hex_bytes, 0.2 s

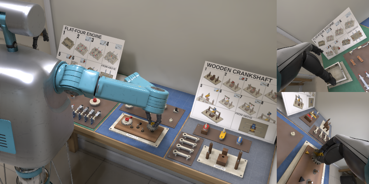R 97 1003 1169, 2 100 -9, 81 -6 -59, 10, tips 15 33 125, 21 58 125, 4 59 125. L -468 751 1460, 0 100 0, -27 0 -96, 96, tips 15 12 123, 21 -106 124, 4 -106 125. Base. Camera 1067, 2 58 82, 100 -3 0

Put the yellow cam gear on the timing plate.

7FB805801819820802FFF800800800800800800800800800800800800800800800000800800800800800800800800800800800800
